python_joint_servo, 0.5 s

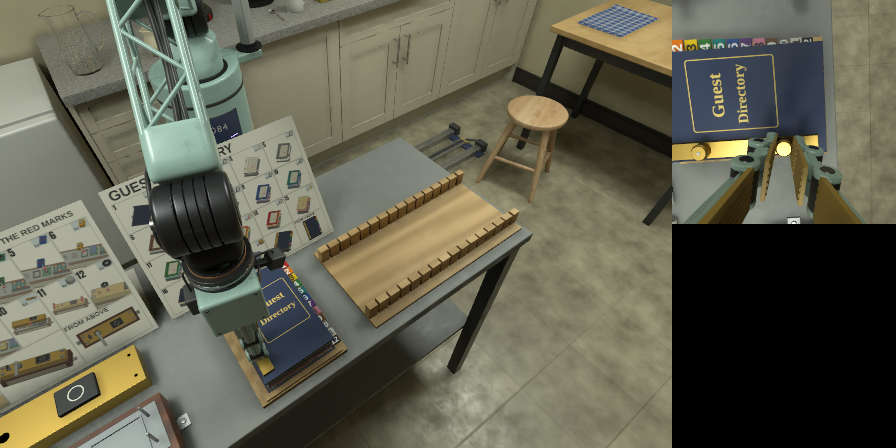R joints 16 54 71 0 54 -95, 953 -272 949, 0 0 -100, 98 -21 0, 20. Torso joints 155. Base. Camera 1310 -313 1618, -56 36 -74, 57 82 -4
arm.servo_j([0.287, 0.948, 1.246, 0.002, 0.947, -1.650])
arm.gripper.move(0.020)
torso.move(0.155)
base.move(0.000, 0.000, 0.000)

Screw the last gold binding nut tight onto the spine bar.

arm.servo_j([0.287, 0.949, 1.247, 0.001, 0.943, -0.846])
arm.gripper.move(0.000)
